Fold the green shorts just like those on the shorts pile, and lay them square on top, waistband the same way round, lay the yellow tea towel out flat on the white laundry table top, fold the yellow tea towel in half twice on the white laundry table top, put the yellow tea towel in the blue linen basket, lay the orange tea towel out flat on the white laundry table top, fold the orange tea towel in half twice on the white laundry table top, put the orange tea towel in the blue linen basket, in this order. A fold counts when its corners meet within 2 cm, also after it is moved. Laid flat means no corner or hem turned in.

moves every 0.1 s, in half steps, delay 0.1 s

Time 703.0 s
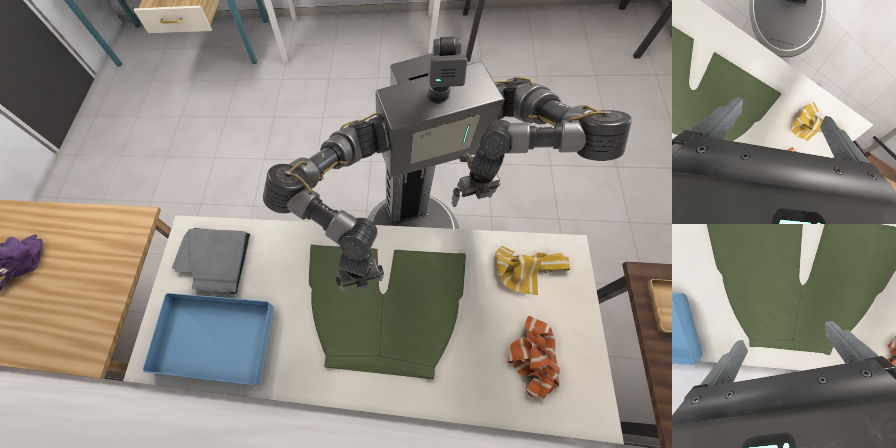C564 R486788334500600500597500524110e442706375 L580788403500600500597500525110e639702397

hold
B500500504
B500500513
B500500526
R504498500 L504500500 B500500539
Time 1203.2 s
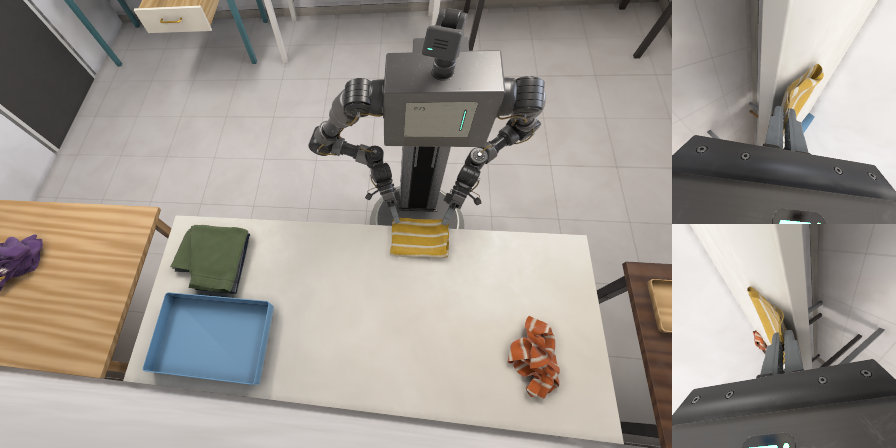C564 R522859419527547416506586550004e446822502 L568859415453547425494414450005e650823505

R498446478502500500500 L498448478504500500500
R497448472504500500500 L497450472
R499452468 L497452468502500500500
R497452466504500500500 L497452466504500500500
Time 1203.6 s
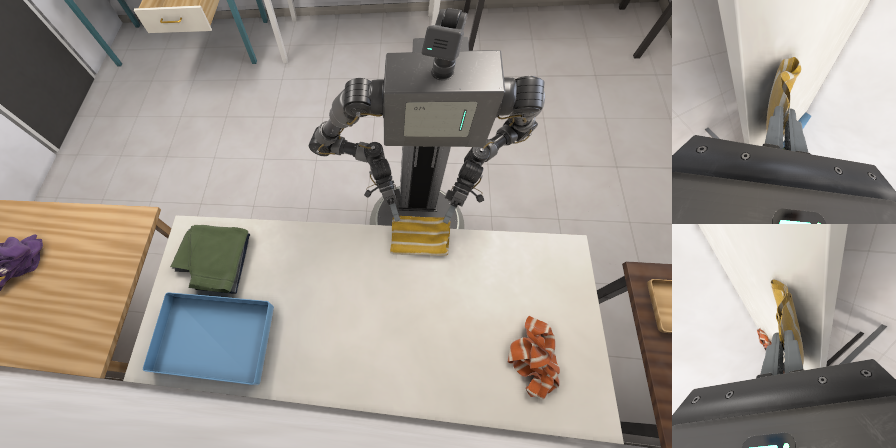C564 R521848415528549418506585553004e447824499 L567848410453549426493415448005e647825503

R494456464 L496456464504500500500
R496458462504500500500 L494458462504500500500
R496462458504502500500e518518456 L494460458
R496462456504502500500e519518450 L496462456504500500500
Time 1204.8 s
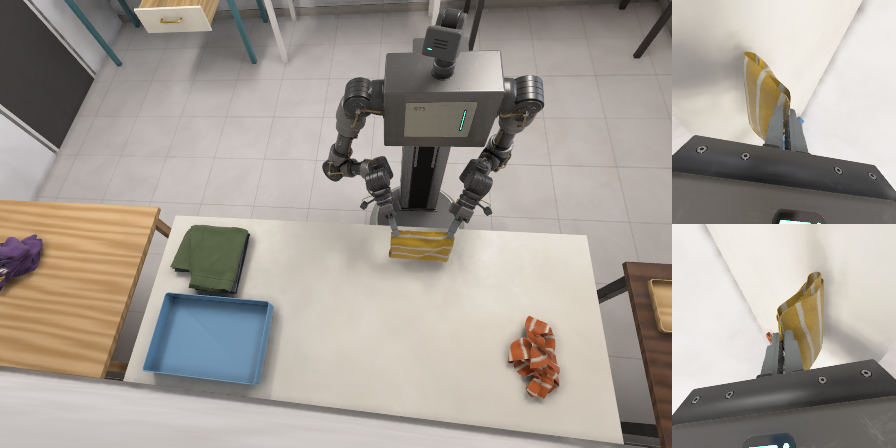C564 R518825387529560426507576564004e469833471 L564825383454560434492424436005e614836473

R492478457512502499500e518496438 L496478456512500499500e453496436
R494484464510500499500e508492441 L496484462510500499500e474496440
R497488474506500499500e506494455 L497490472506500499500e488496457
Re502496478 Le496498480
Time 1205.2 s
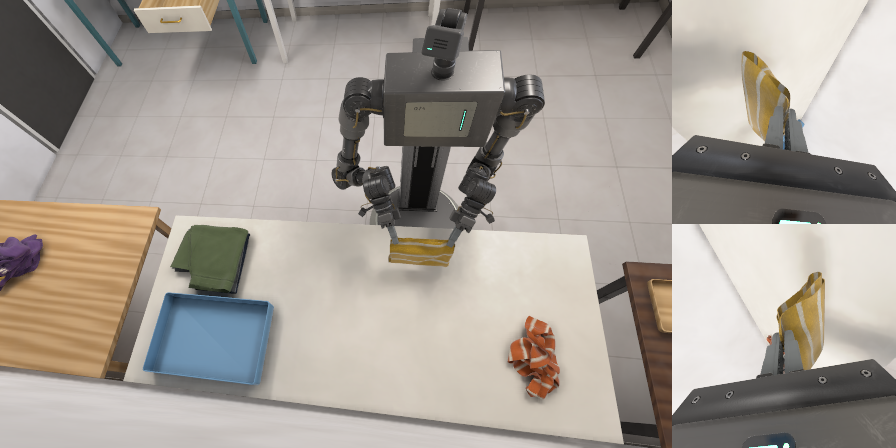C564 R517821379529565430508571570004e472832460 L563821374455565439492429430005e607835461

hold
hold
R500500500 L500498500
hold
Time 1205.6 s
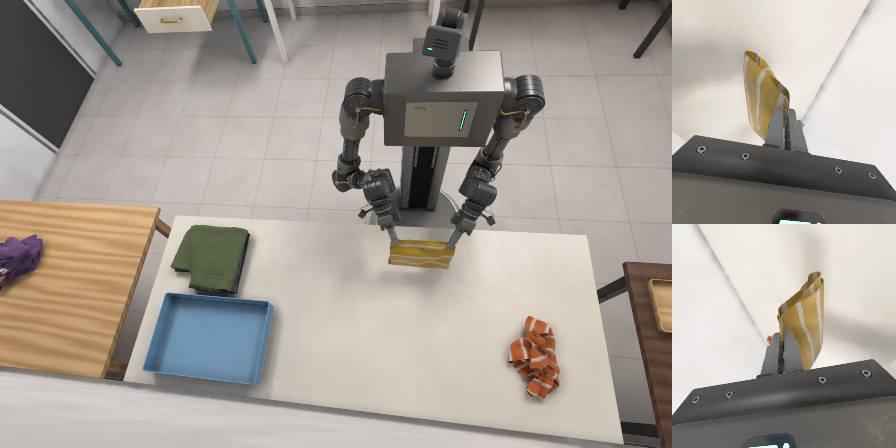C564 R517821378529566430508571570004e471832460 L563821374455566439492429430005e607835460

hold
hold
hold
hold
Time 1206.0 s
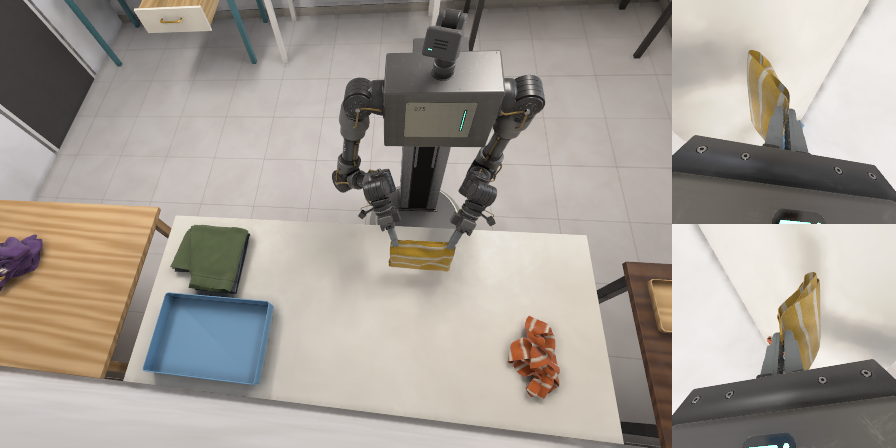C564 R517821378529566430508571570004e471832460 L563821374455566439492429430005e607835460

hold
hold
hold
hold
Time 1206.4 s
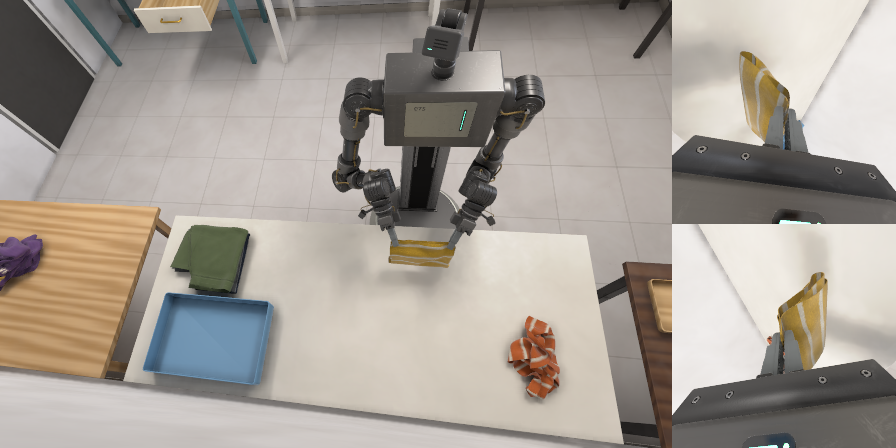C564 R517821378529566430508571570004e471832460 L563821373455566439492429430005e607835460

hold
hold
hold
hold
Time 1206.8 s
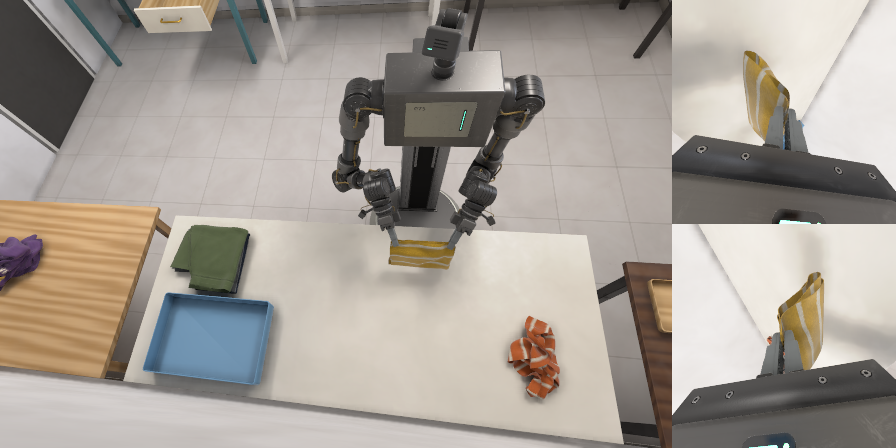C564 R517821378529566430508571570004e471832460 L563821374455566439492429430005e607835460

hold
hold
hold
hold
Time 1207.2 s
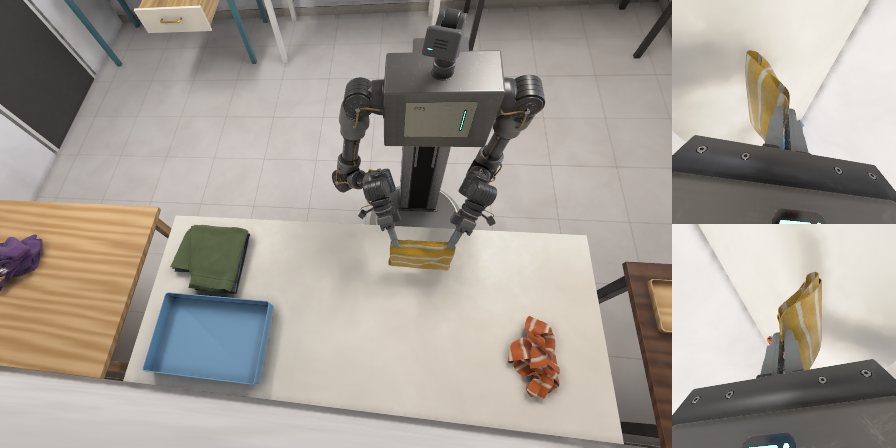C564 R517821378529566430508571570004e471832460 L563821374455566439492429430005e607835460

hold
hold
hold
hold
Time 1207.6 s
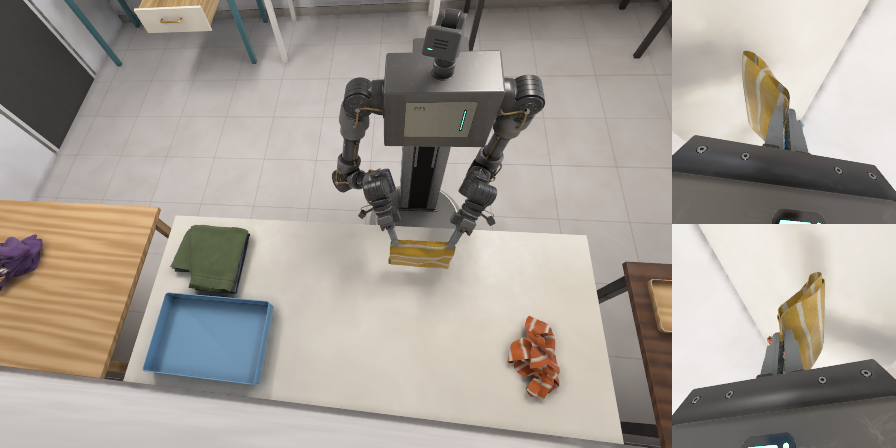C564 R517821378529566430508571570004e471832460 L563821374455566439492429430005e607835460

hold
hold
hold
hold
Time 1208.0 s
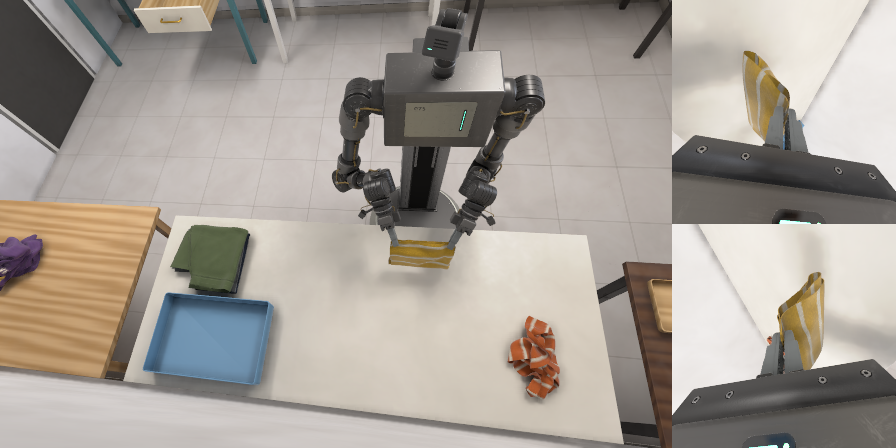C564 R517821378529566430508571570004e471832460 L563821374455566439492429430005e607835460

hold
hold
hold
R500496500498500500500 L500496502498500500500
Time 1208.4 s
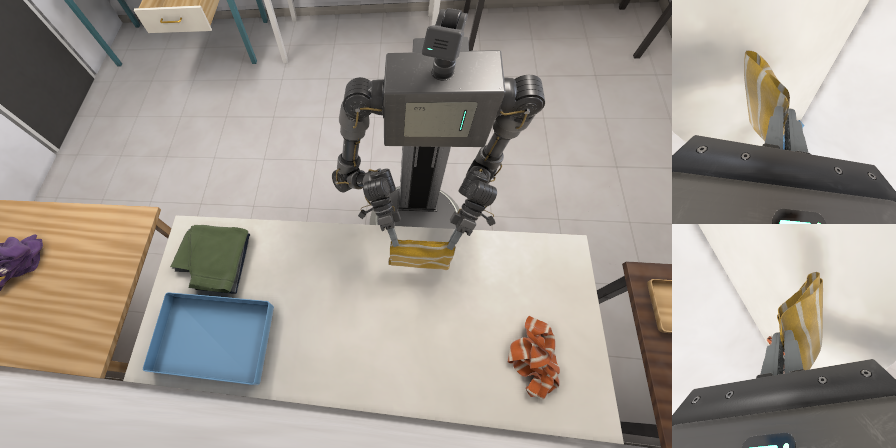C564 R517821378529566430508571570004e471832460 L563821374455566439492429430005e607835460

R500492500496500500500 L500492502494500501500
R500486500492500501500 L500488500492500501500
R500484502488498501500 L498484500490500501500
R500484500488500501500 L498482500488500501500
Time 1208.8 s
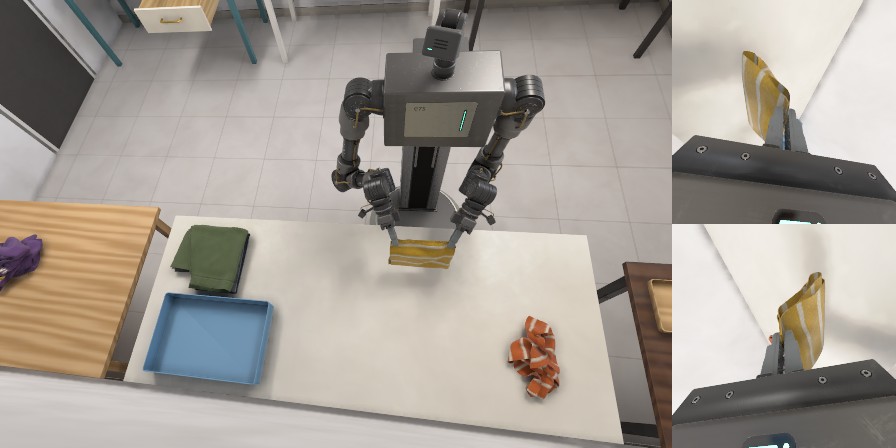C564 R517819378528563428508574567004e471832461 L563819374455563437492426433005e608835461

R502484500488500501500 L500484500486500501500
R502482498486500501500 L500484498486500501500
R502482498486500501500 L500484498486500501500
R500484498488500501500 L500484498488500501500
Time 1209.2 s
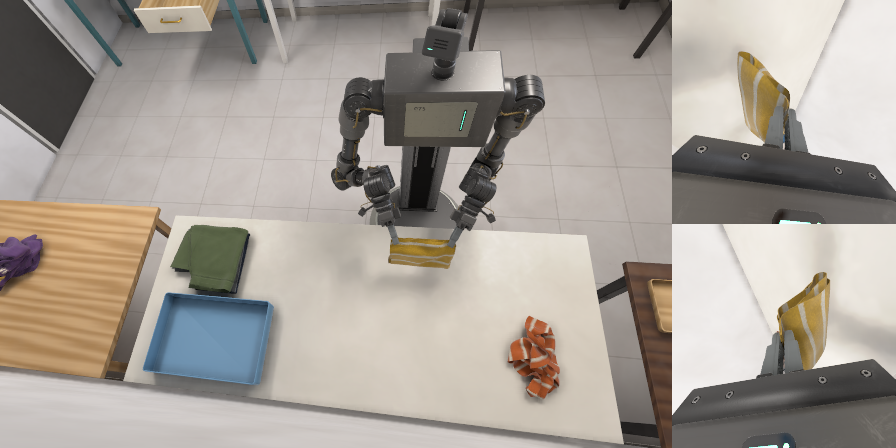C564 R517815378528556422507580560004e471833463 L562815373454556431493420440005e610836464

R502486498488500501500e491496487 L500486498488500501500
R502484496486500501500e473488469 L498486498486500501500
R500486496486500501500e452478459 L498486496486500501500
R500486496488500501500e437470454 L498486496486500501500
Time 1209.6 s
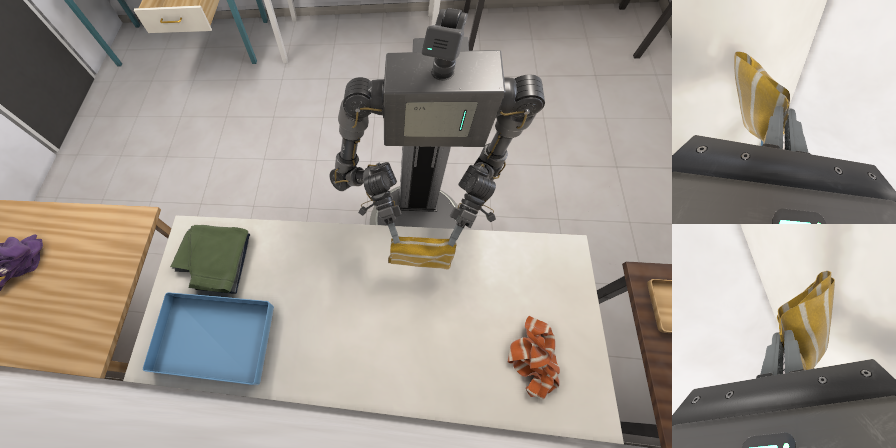C564 R517812377528548417506585552004e465830458 L562812373454549426493415448005e616836463

R498488496488500501500e433466456 L498486496488500501500
R498488496488500501500e443468468 L500486496488500501500e544498480
R500488496486500501500e454474482 L500486498486500501500e550498477
R502488496486498501500e463482494 L500488496486500501500e545496484
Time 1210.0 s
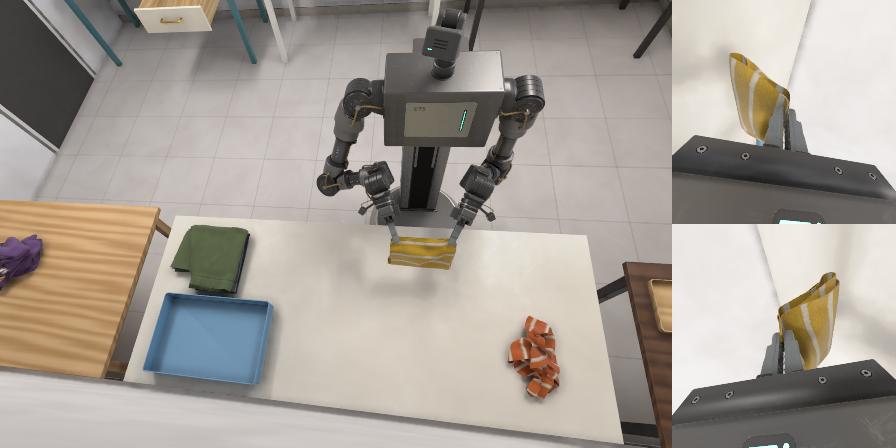C564 R517810376527541413506589544004e453824452 L562809372453541422494410456005e624836459

R502488496488498501500e472486499 L499488494488500503500e533498489
R499486486490498501500e471482493 L497486486490500501500e532494475
R498484476492500501500e465470475 L496486476492500501500e532490457
R497486468494500501500e458458458 L497488468494500501500e537486444
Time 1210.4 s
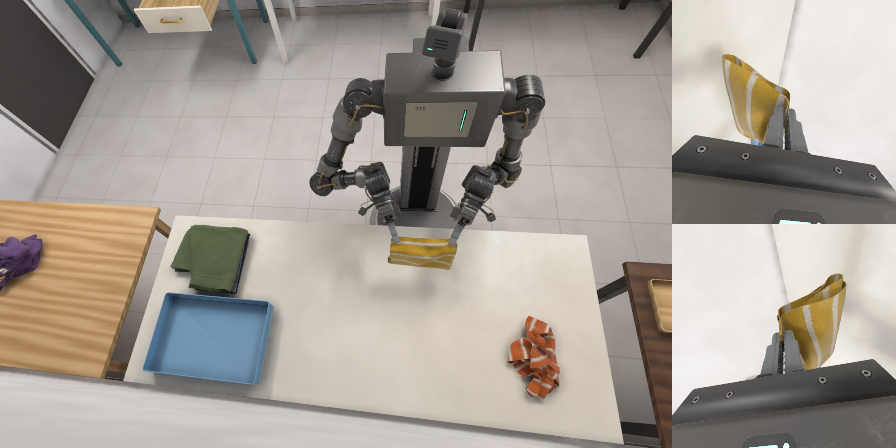C564 R517807374527535410504593537004e447820449 L562807370453534419495407464005e630835454

R496490464496500500500 L496492464e540484440
R498492464496498500500 L496490464e542480436
R497492466 L497492466498500500500e542476438
R495492466498500500500 L497492466496500500500e540474440
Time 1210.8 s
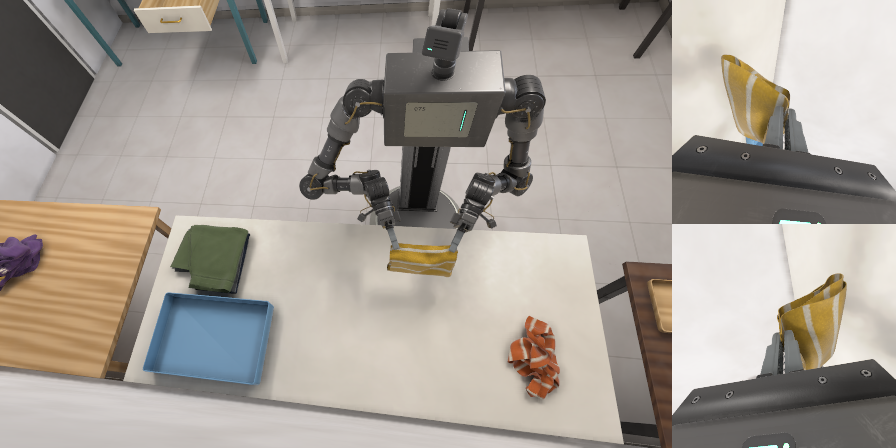C564 R516805366527532409504594534004e437808439 L561805362453532418496406465005e638831441

R495492466498500500500 L496494464e537474444
R496494464496500500500 L496494464496502500500
R496494464 L496494464
R497494466 L497494466498500500500
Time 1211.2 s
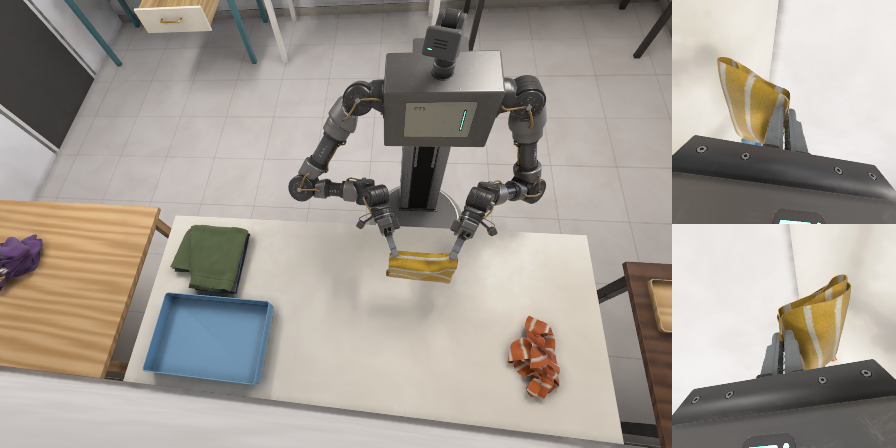C564 R515804359527530408504595532004e432799432 L560804355453530417496405468005e645825430

R495494466498498500500 L495494466498500500500
R497494466500498500500 L493494467500500500500
R497494466504500500500 L495492466504500500500
R497494466508500499500 L497494466508502499500
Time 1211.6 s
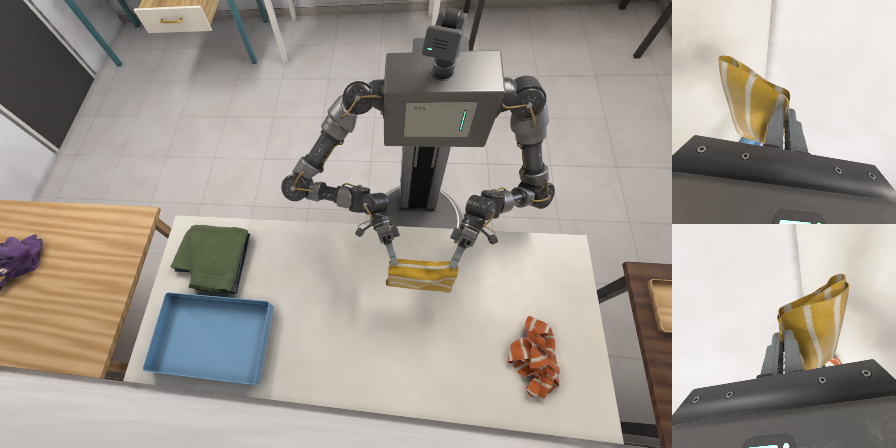C564 R514803351527530409504595532004e428789427 L559802347453530417496405468005e647820422

R499494466510500499500 L499496466510502499500
R497494466510500499500 L497494466510500499500
R495496468510500499500 L497496466510500499500
R495496468510498499500e497448472 L495496466508500499500
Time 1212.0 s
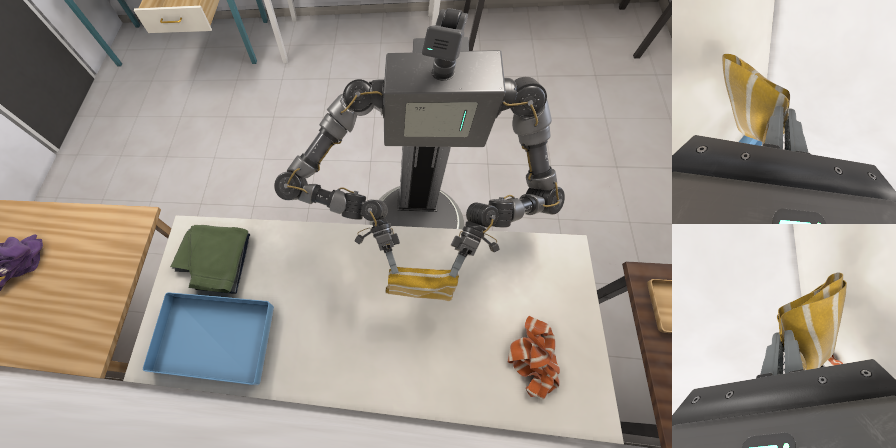C564 R514802344527535410505592538004e426777420 L558801340453536419495408462005e649813411

R495496466510500499500e503454472 L495496466508500499500
R497496466510500499500e508464475 L497496468510500499500
R497496466508500499500e510468477 L497496466510500499500
R497498474508500499500e506480483 L497498474508500499500
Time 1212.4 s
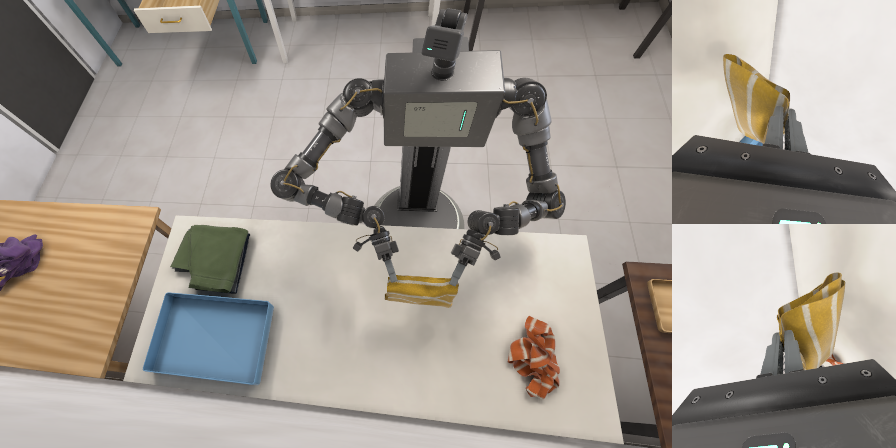C564 R512800337528541413505590544004e427769415 L557800333453541422495410456005e645808404

R498498482e507486487 L496498482506500499500
R499498492e503492494 L497498492
R500498498e502496498
hold
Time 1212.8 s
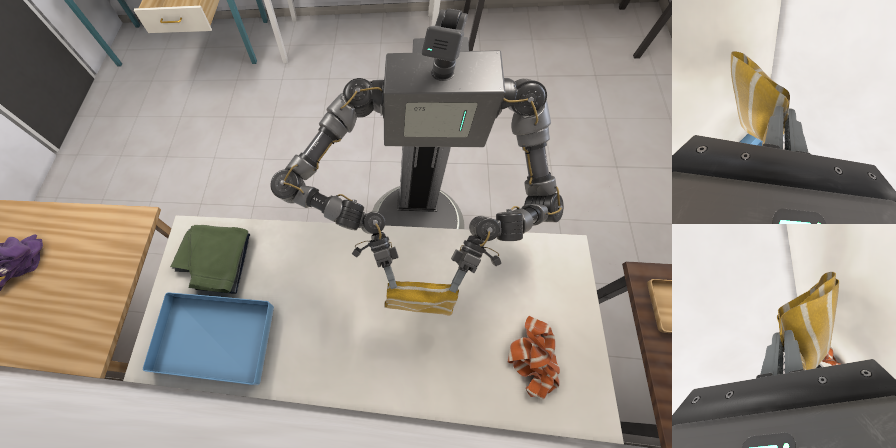C564 R512800333528543414506588547004e428767413 L557800329453544423494412453005e643807402

hold
hold
R500500500502500500500
hold
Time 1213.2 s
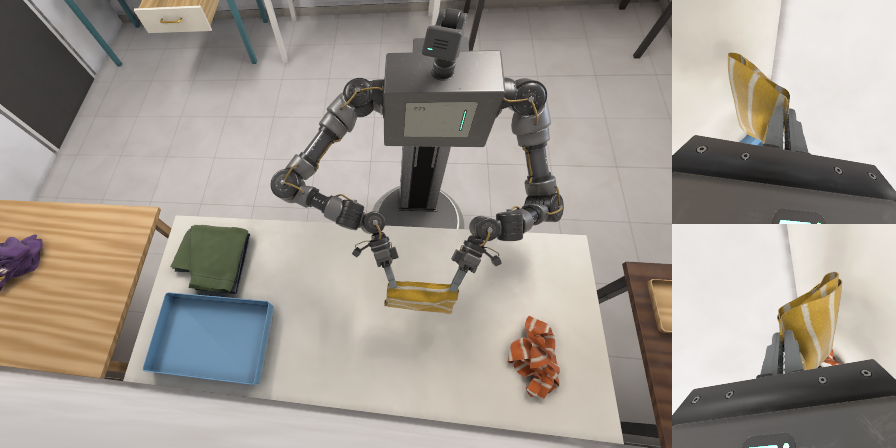C564 R512800333528543414506588547004e428767413 L557800329453544423494412453005e643807402

hold
hold
hold
hold
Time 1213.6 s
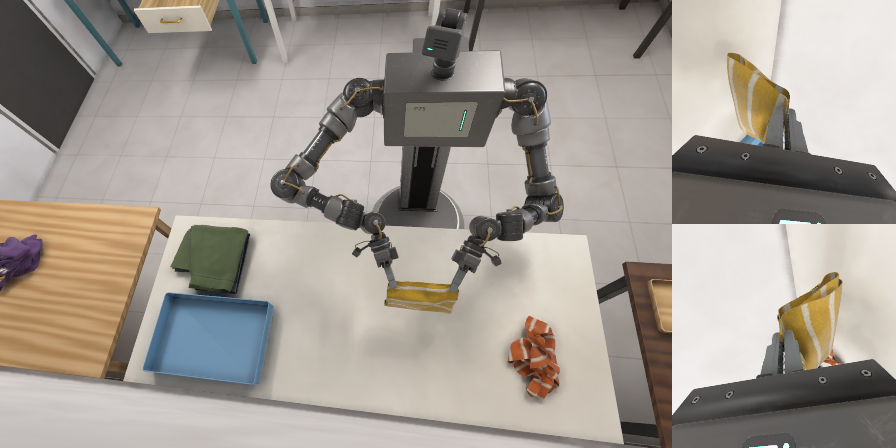C564 R512800333528544415506588547004e428767413 L557800329453544423494412453005e643807402

hold
hold
hold
hold
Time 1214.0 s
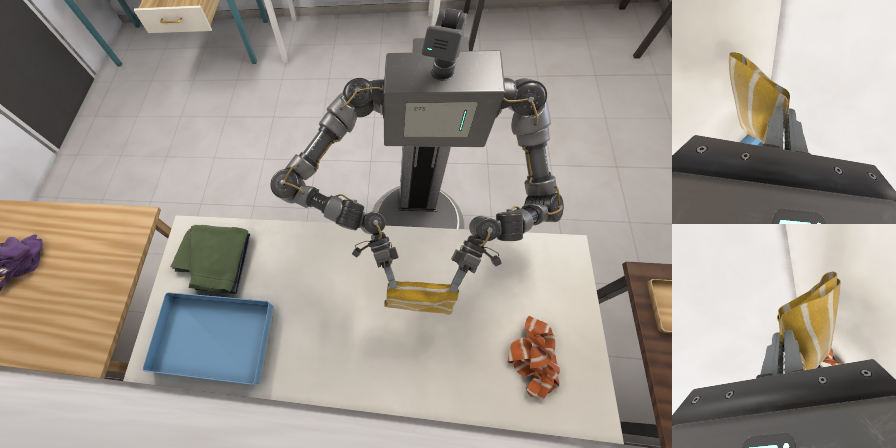C564 R512800333528544415506588547004e428767413 L557800329453544423494412453005e643807402

hold
hold
hold
B500500496
B500500490
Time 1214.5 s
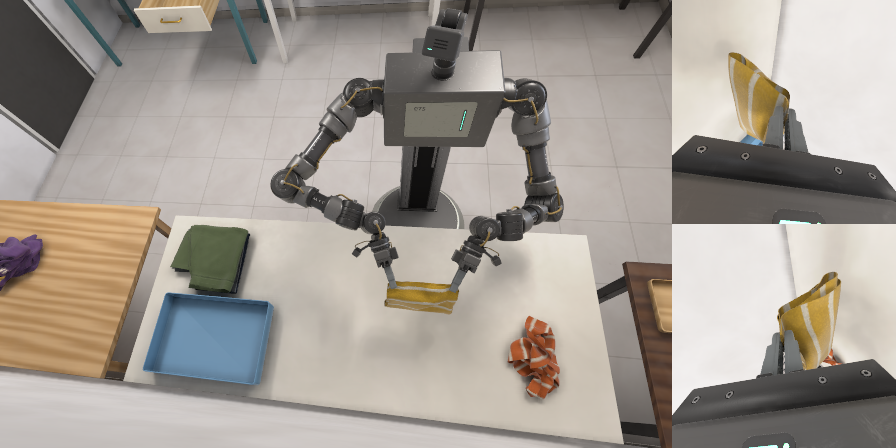C564 R512800333528544415506588547004e428767414 L557800329453544423494412453005e643807402

B501500482
B502500475
R496500500 B502500468
L496500498 B501500461
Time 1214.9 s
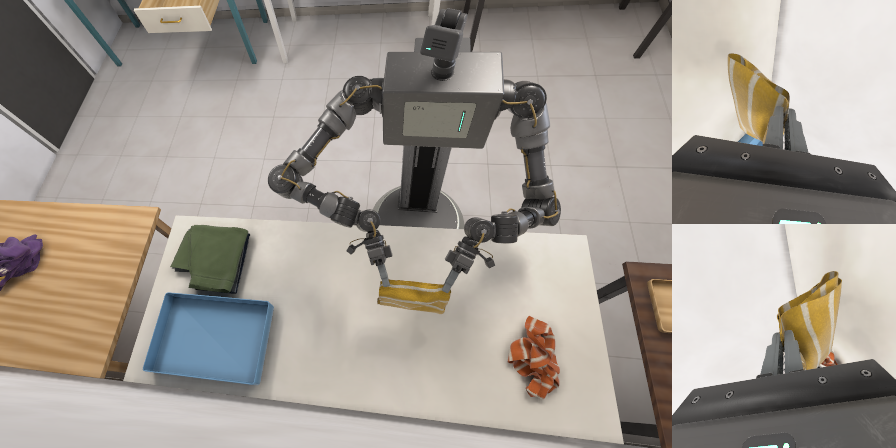C564 R503800336522544413508588547004e423767422 L547800329449544426492412454005e636807395

R498500502 B502500455
B503500449
R498500502 B503500444
B502500438
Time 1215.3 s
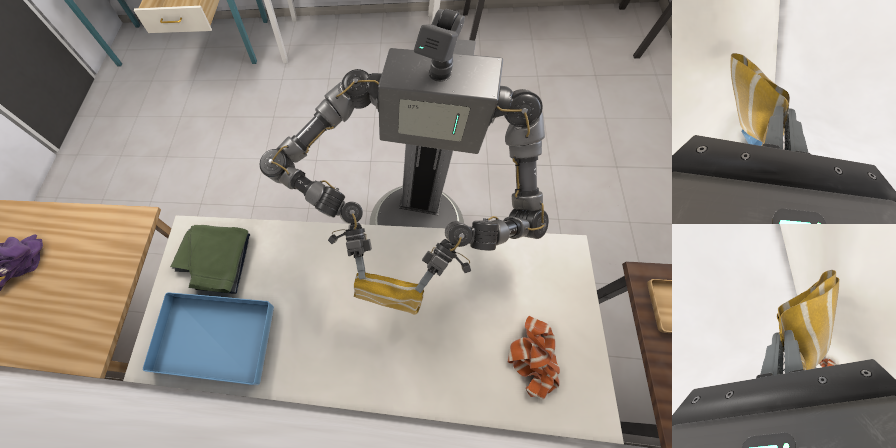C564 R481800344510544411515588545004e413767443 L523800331439544434485412455005e620807383

B503500434
B504500428
R498498502 L498498502500502500500 B504500425
B503500423
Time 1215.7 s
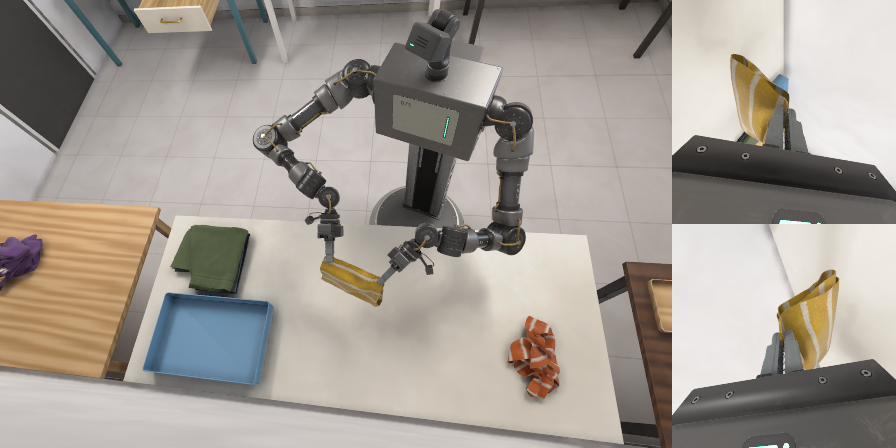C564 R452800362491544411524588541004e406767473 L491800340426544448476412459005e596806371

B503500421
B504500419
B504500417
B504500415
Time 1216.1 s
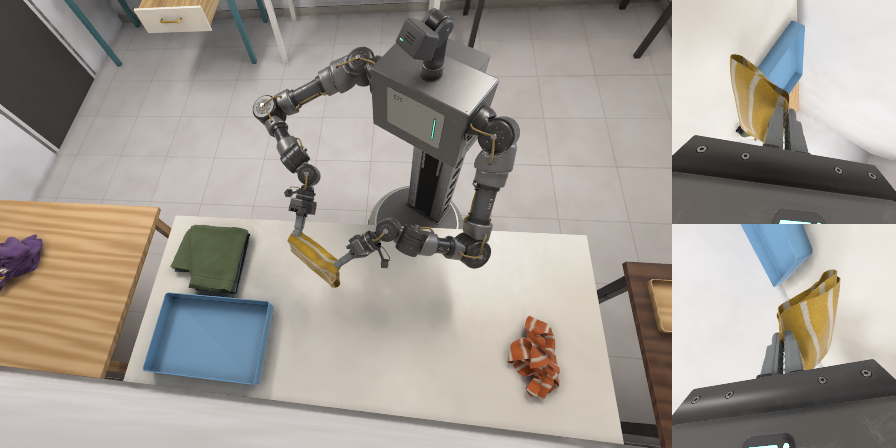C564 R423800390470544415533588534004e406767509 L456800359416544468467412467005e565806364

L500500502 B504500416
R500500502498502500500 B504500416
B504500418
B504500420
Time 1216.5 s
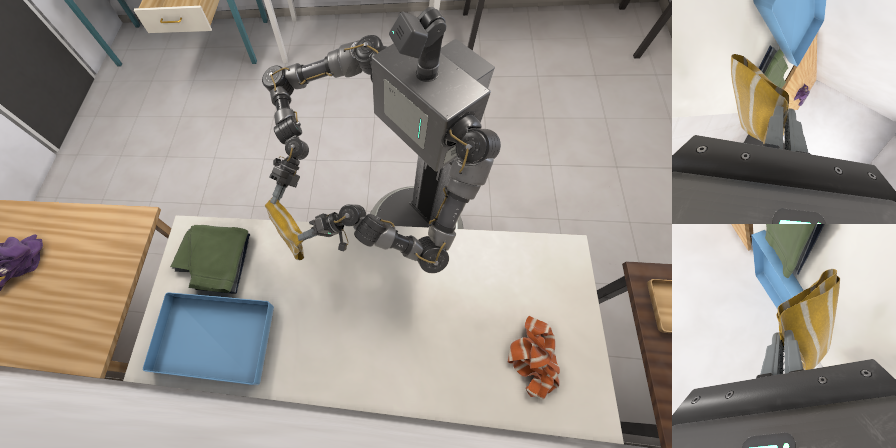C564 R401801425449544426541588524004e415767545 L426800387411544490459412476005e533806364

R502498498500500500500 B504500421
B504500426
R502498500 B504500430
B503500433
